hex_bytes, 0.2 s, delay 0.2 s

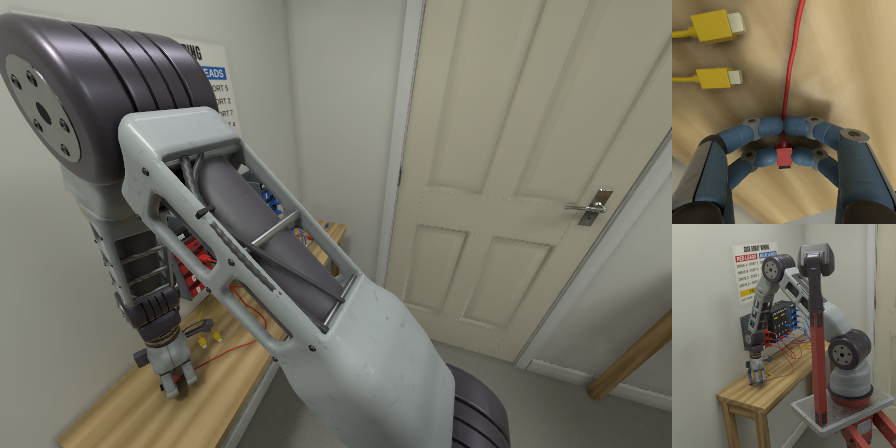R -362 595 294, -6 100 -5, 67 0 -74, 0, tips 19 -7 131, 18 7 131, -18 15 131, -18 -15 131. Base. Camera 1414, 0 51 86, 100 0 0

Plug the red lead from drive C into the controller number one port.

800800800800800800FFF8008008008008008008007F47F9800800800800800800
